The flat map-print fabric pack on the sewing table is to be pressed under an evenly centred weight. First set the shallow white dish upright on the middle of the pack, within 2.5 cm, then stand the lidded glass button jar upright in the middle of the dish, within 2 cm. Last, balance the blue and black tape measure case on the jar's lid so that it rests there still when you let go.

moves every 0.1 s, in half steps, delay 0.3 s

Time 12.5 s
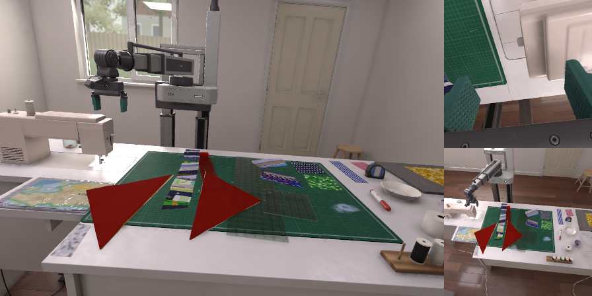C519 R389549482500600500400500501094e398500506

hold
R517500499498500501500
R545500498495502502493
R580500497492502501500
R608498496487504501491
R620498495485504500500
R625498495484504498496
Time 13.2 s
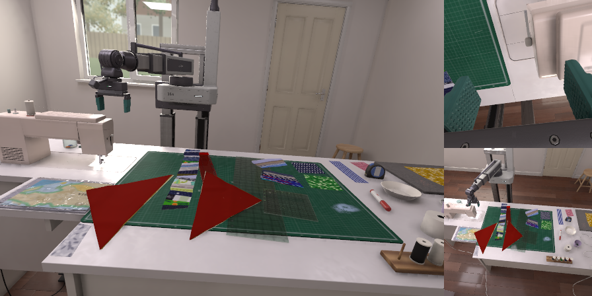C519 R397549482499600497400499502087e406500507

R625498495485502496500
R627496496485502496495
R627496496484500494500
R627494494485500491496
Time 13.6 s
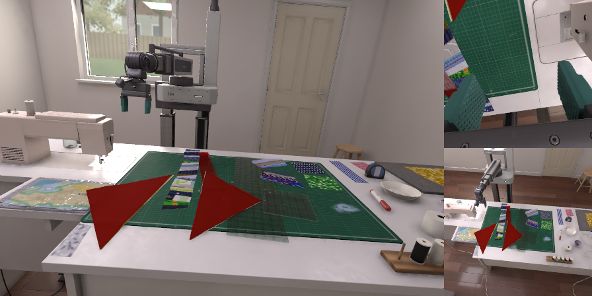C519 R421548481499599487400499505080e425500512

R628494494486500489500
R628494494485502487496
R629494495487502486500
R627492496486502484496
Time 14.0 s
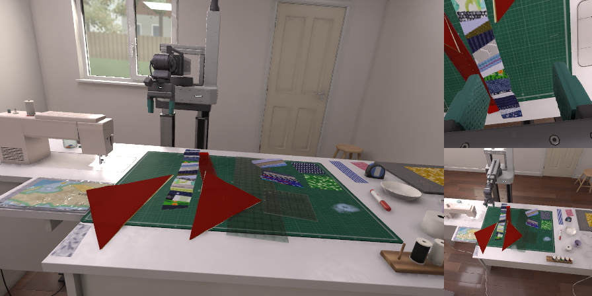C519 R446547480503597477400504505071e444500516

R627492496488500483500
R627490496490500483496
R629490495492502482500
R629490495493502479496
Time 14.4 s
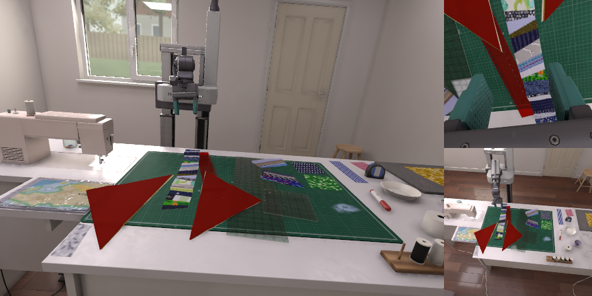C519 R468546479510595470401512506063e457500518

R629488495495502478500
R629488495496504476496
R630488497498504477500
R630488497498504477496
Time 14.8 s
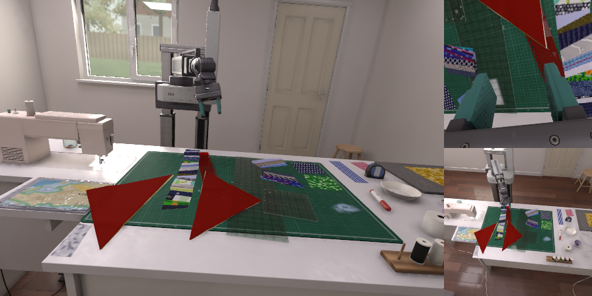C519 R497544478522591464404526507055e477500519

R630486497500504476500
R630486497499506474496
R630486497501506473500
R630484497504504474496
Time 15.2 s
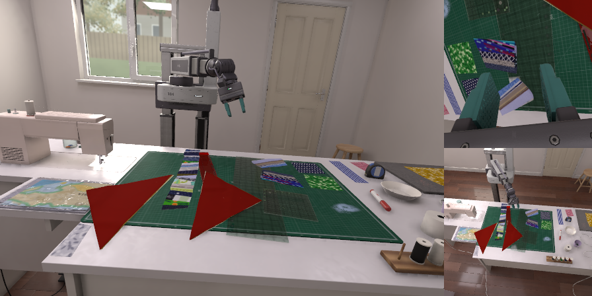C519 R522542477534586462409540510047e493500517

R630484497506504473500
R630482497508506473495
R627484496510506474500
R627482496510506474496
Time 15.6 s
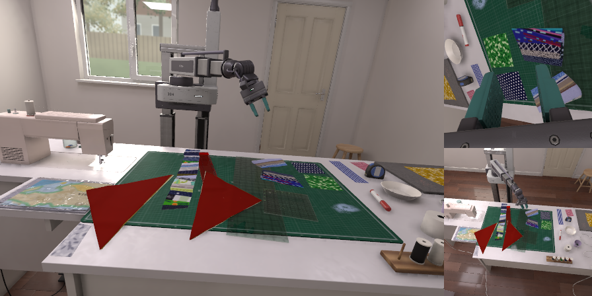C519 R547539477546580463417554514039e510500515

R630482497510506474500
R628482498513508475500
R615484497512506477500
R591486497511504480500
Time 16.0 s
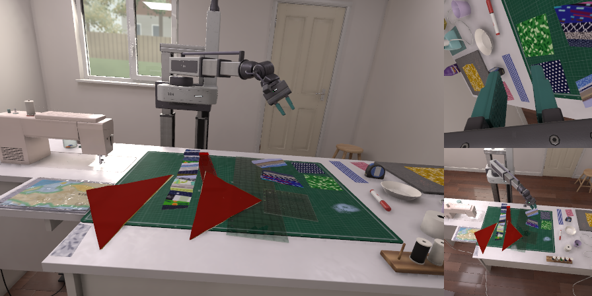C519 R572536476558574465428566522030e528500512

R556490499
R526494499504502494500
hold
hold
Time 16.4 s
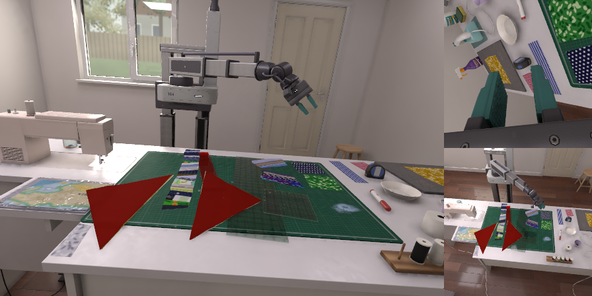C519 R591533476565569468438573529030e541500509

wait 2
B500501500
B500507500
B500519500
B500532500
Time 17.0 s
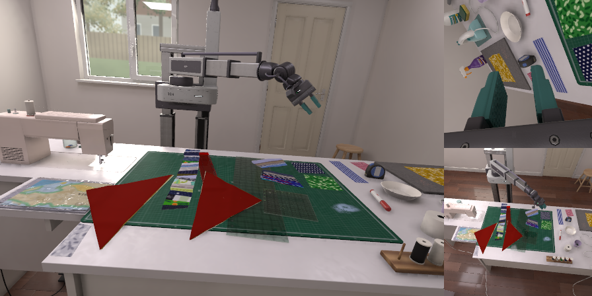C519 R592533476566568468439573530030e542500509

B500544500
B500554500
B500561500
B501566499
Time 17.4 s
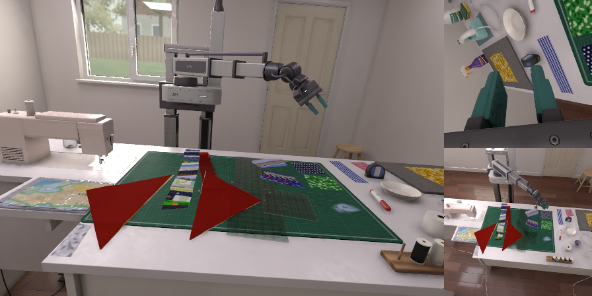C519 R603533476566568468439573530030e553500509

B501567499
B500566500
B500562500
B500557500
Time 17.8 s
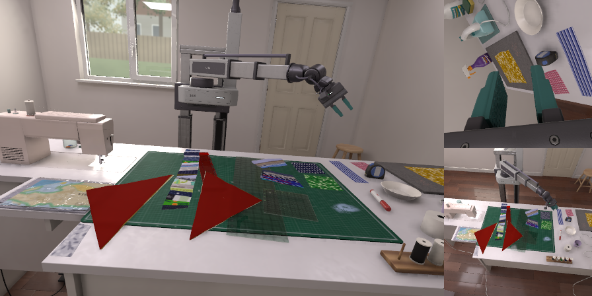C519 R626533475566568468439573530030e573500508

B500548500
B500537500
B500525500
B500512500
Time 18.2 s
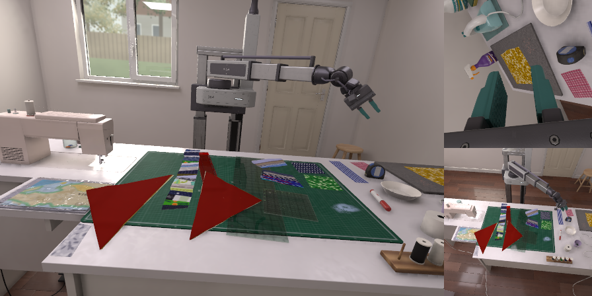C519 R654534475566569468438573530030e604500508

hold
hold
hold
hold
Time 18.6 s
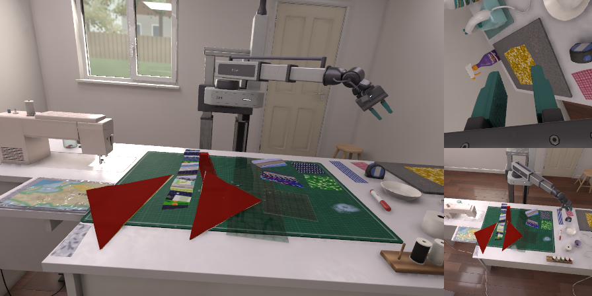C519 R660533475566568468438573530030e611500508

hold
hold
R500502500
R500506500e500506500
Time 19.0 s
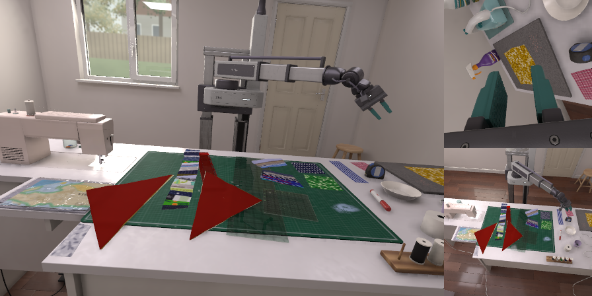C519 R660533475566568468439573530030e610500508

R500516500e500516500
R500526500e500528500
R500538500e500538500
R500546500e500544500
R500554500e502548499
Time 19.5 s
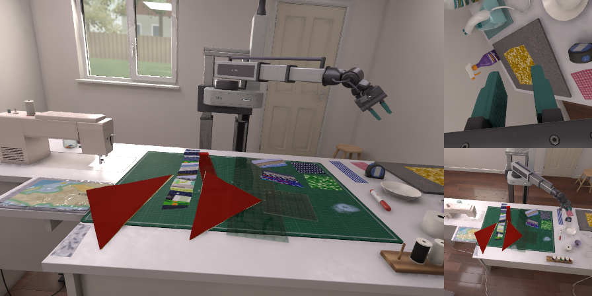C519 R660534475566568468438573530030e610501508

R500560500e505548498
R500560500e504548498
R500558500e504548498
R500558500e502548499
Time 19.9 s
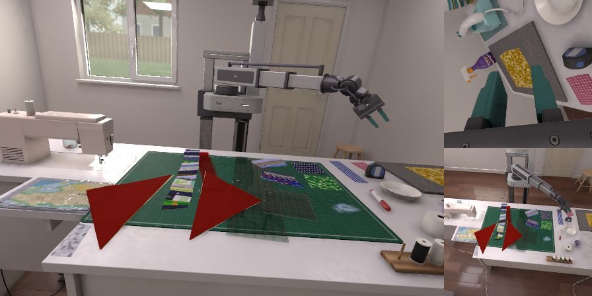C519 R660543475565569468438573530030e610509508

R500556500e502548499
R500556500e502548499
R500556500e500548500
R500556500e500548500
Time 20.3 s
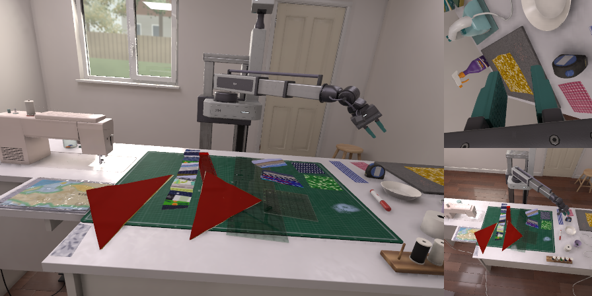C519 R660555475564570469437572531030e611522508

R500556500e500548500
R500556500e500548500
R500558500e502548499
R500558500e502548499
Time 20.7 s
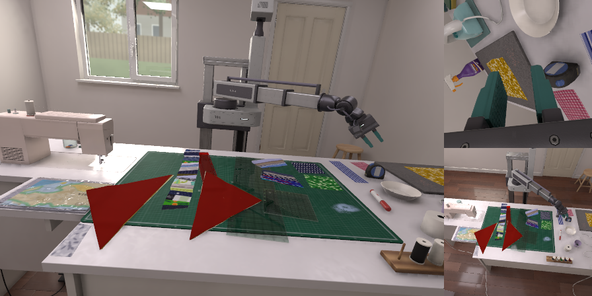C519 R660565475565570469437572531030e611532508

R500556500e500548500
R500558500e500548500
R500558500e502550499
R500556500e502548499
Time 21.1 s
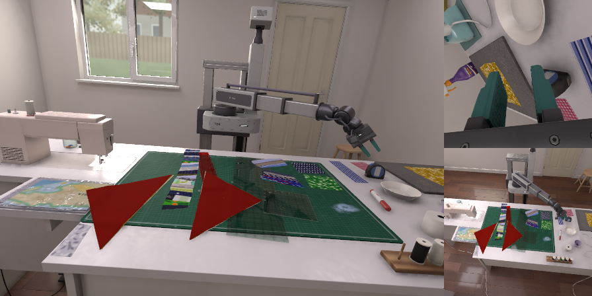C519 R660573475564570469437572531030e611539508

R500554500e500548500
R500556500e500548500
R500556500e500548500
R500554500e500548500
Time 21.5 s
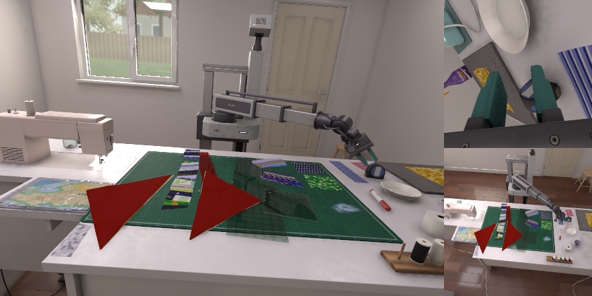C519 R660583475564570469437572531030e611549508

R500548500e496548502
R500538500e496542502
R500526500e496530502
R500512500e498514501
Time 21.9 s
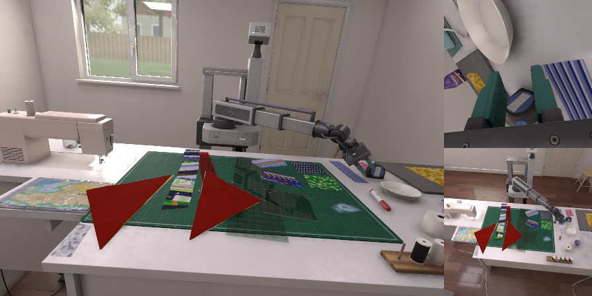C519 R660593475565570469437572530030e611559508

hold
hold
R509500472
R520500445500500500497
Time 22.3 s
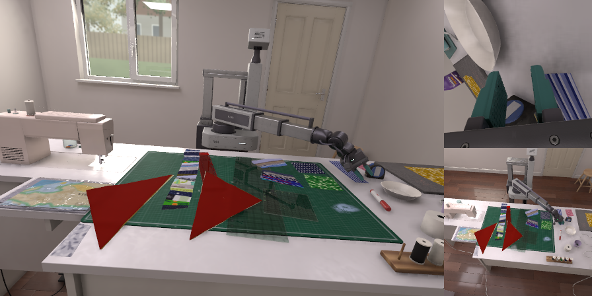C519 R660599475566568468439573530030e610566508

R535504432501500502500
R544506441502500504500
R541516460505500511500
R530524478508500518486
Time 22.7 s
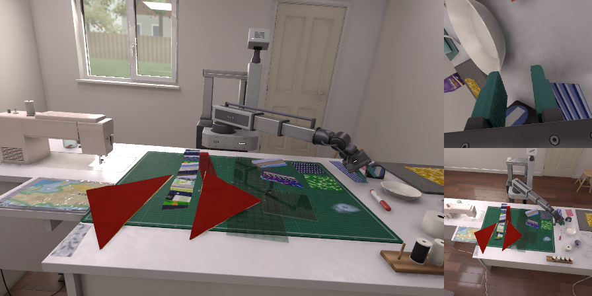C519 R662599468565569468438573530030e614566500

R517526490509500520500
R511522495507500516500
R504514498505502511500
hold
